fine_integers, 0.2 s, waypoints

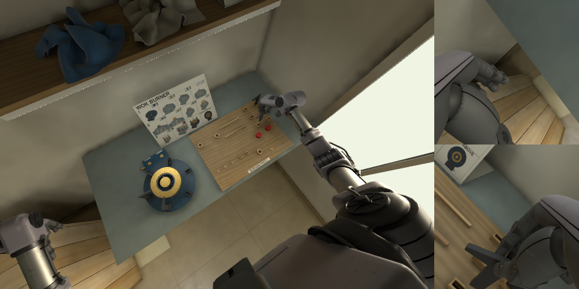R 501 -521 161, 0 -1 -100, 97 23 0, 2, tips 14 38 124, 21 55 125, 5 54 126, -12 42 56, -28 40 51. L 410 524 292, -54 21 -81, -84 -14 52, 96, tips 15 12 123, 26 -105 124, 5 -106 125, -16 -106 122, -40 -102 103. Base. Camera 208 -29 943, 31 -19 -93, -53 -85 0
50089,-52095,16144,19481,24606,-79,182,1437,3788,12442,2114,5514,12524,500,5427,12600,-1173,4242,5604,-2767,3977,5079,41009,52424,29234,20504,-19051,-8345,9600,1504,1199,12308,2592,-10544,12443,500,-10621,12530,-1612,-10639,12166,-3973,-10204,10318,0,0,0

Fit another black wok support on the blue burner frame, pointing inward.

51324,-46365,16645,17257,26201,16,0,1892,6925,10971,2011,3996,11854,500,3740,11673,-1161,4237,5603,-2742,3976,5077,41029,52404,29234,20506,-19054,-8335,9600,1500,1196,12309,2592,-10540,12444,500,-10617,12531,-1612,-10639,12166,-3972,-10202,10319,1,8,-1
